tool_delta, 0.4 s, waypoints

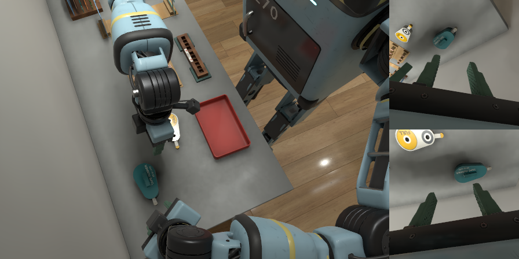R -105 673 269, -18 98 -8, 43 0 -90, 66. L -71 656 78, -31 88 37, -58 13 -80, 50. Base. Camera 856, 0 92 40, 100 0 0

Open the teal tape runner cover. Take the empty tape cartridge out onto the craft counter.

R468537574501494503500 L520508611517485547500 B500500500
